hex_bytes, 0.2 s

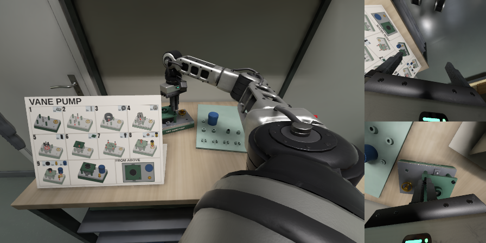R -36 308 534, 0 100 0, -75 0 -66, 9. L -309 151 105, 0 100 0, -61 0 -79, 110. Base. Head -52 36. Camera 439, 0 59 81, 100 0 0

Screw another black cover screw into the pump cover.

7EE8088037FD8127C8FFF800800800800800800000800800800800800
